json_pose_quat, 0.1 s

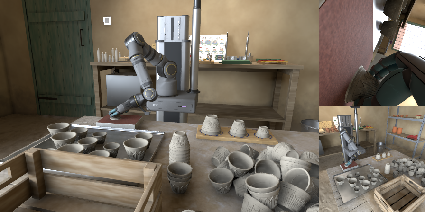R 367 -211 52, -41 -73 -54, 86 -51 3, 39, tips 12 10 104, 17 63 105, 3 60 105. Base. Camera 1384 247 379, -95 -21 -25, -22 98 0
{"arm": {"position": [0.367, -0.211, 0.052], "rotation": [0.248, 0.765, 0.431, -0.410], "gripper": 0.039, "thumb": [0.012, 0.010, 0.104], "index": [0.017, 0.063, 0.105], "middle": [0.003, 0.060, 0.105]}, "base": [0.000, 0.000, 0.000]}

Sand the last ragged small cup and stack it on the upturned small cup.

{"arm": {"position": [0.390, -0.195, 0.050], "rotation": [0.246, 0.765, 0.433, -0.409], "gripper": 0.024, "thumb": [0.014, 0.025, 0.103], "index": [0.018, 0.055, 0.103], "middle": [0.004, 0.056, 0.105]}}
